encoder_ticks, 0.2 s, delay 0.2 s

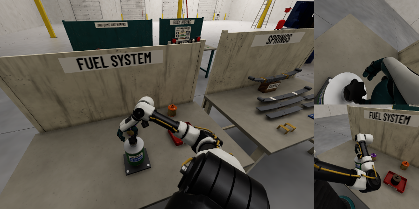R joints 7 50 114 73 -79 -29, 428 -332 251, 0 0 -100, 64 76 0, 46, tips 6 16 124, 23 77 126, 7 77 126, -10 40 66, -22 39 60. Torso joints 448. Base. Camera 45 -76 806, 48 -64 -60, -80 -60 0
2125,2616,3341,2874,1148,1718,46,6,16,124,23,77,126,7,77,126,-10,40,66,-22,39,60,448,0,0,2048

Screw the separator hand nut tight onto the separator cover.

2075,2663,3384,2893,1197,1748,41,18,11,125,24,77,126,7,77,126,-10,40,66,-21,39,60,448,0,0,2048
